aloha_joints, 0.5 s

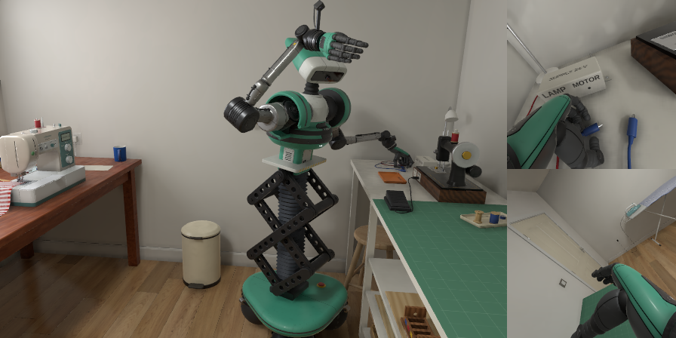R joints 38 91 28 120 63 -86 127, 425 -420 621, 94 27 -20, 26 -96 -9, 96, tips 15 -12 123, 21 106 124, 4 106 125, -13 107 122, -28 104 102. L joints -17 42 59 70 69 -63 -18, 273 728 -1, 19 -23 -95, -78 -62 -1, 18, tips 17 -24 106, 17 -70 108, 6 -44 74, -10 -40 66, -22 -39 60. Torso joints 253. Base. Camera 885 -1579 555, -57 78 -25, 81 59 1
[-0.293, 0.732, 1.024, 1.218, 1.196, -1.093, -0.306, 0.19, 0.017, -0.024, 0.106, 0.017, -0.070, 0.108, 0.006, -0.044, 0.074, -0.010, -0.040, 0.066, -0.022, -0.039, 0.060, 0.660, 1.584, 0.481, 2.097, 1.102, -1.502, 2.220, 1.00, 0.015, -0.012, 0.123, 0.021, 0.106, 0.124, 0.004, 0.106, 0.125, -0.013, 0.107, 0.122, -0.028, 0.104, 0.102, 0.253, 0.000, 0.000, 0.000]

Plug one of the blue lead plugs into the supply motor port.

[-0.285, 0.731, 1.018, 1.206, 1.197, -1.087, -0.316, 0.19, 0.017, -0.023, 0.106, 0.018, -0.071, 0.107, 0.006, -0.044, 0.074, -0.010, -0.041, 0.066, -0.021, -0.039, 0.059, 0.659, 1.588, 0.480, 2.097, 1.103, -1.501, 2.222, 1.00, 0.015, -0.012, 0.123, 0.021, 0.106, 0.124, 0.004, 0.106, 0.125, -0.013, 0.107, 0.122, -0.028, 0.104, 0.102, 0.253, 0.000, 0.000, 0.000]
